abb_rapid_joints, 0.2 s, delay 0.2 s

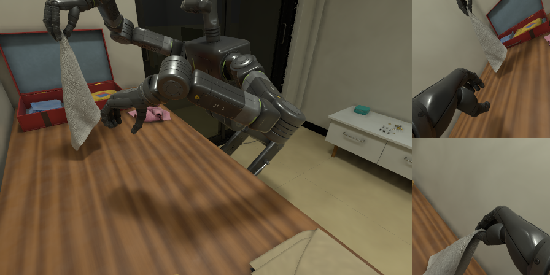R joints 120 20 -69 81 66 -70 39, 624 11 392, 39 19 -90, 81 39 43, 0, tips 16 39 125, 22 54 126, 3 49 127, -13 47 121, -28 49 109. L joints 73 67 -39 97 108 -65 -28, 544 292 193, 21 -27 -94, -58 74 -34, 36, tips 15 -21 124, 21 -72 125, 4 -72 125, -12 -73 122, -27 -75 109. Torso joints 171. Base. Camera 655 866 471, -47 -72 -51, -84 54 0
T_ROB_R: MoveAbsJ [119.9,20.1,-68.9,81.3,65.9,-70.0,39.3], vmax, fine, tool0;
T_ROB_R: g_MoveTo 0.0;
T_ROB_R: Set_thumb [15.9,39.1,125.5];
T_ROB_R: Set_index [21.7,53.6,125.9];
T_ROB_R: Set_middle [3.0,49.3,126.6];
T_ROB_R: Set_ring [-12.8,47.4,121.1];
T_ROB_R: Set_little [-27.6,48.7,109.4];
T_ROB_L: MoveAbsJ [72.9,66.8,-38.5,97.0,107.6,-65.3,-27.8], vmax, fine, tool0;
T_ROB_L: g_MoveTo 36.3;
T_ROB_L: Set_thumb [15.3,-21.0,124.5];
T_ROB_L: Set_index [21.1,-72.1,124.8];
T_ROB_L: Set_middle [3.7,-72.4,125.0];
T_ROB_L: Set_ring [-12.3,-73.0,121.6];
T_ROB_L: Set_little [-27.4,-74.7,109.0];
Set_torso [170.5];
Set_base [0.0,0.0,0.0];

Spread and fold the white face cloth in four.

T_ROB_R: MoveAbsJ [120.2,20.5,-68.7,82.3,65.8,-70.5,39.9], vmax, fine, tool0;
T_ROB_R: Set_thumb [16.9,56.8,118.9];
T_ROB_R: Set_index [20.5,44.8,122.7];
T_ROB_R: Set_middle [4.1,43.4,123.5];
T_ROB_R: Set_ring [-12.7,47.3,121.2];
T_ROB_L: MoveAbsJ [72.6,67.6,-38.2,97.9,108.0,-64.9,-27.6], vmax, fine, tool0;
T_ROB_L: g_MoveTo 36.1;
T_ROB_L: Set_thumb [15.2,-21.1,124.5];
T_ROB_L: Set_index [21.1,-72.5,124.8];
T_ROB_L: Set_middle [3.6,-72.5,125.0];
T_ROB_L: Set_little [-27.3,-74.7,109.3];
Set_base [-58.5,5.4,0.0];
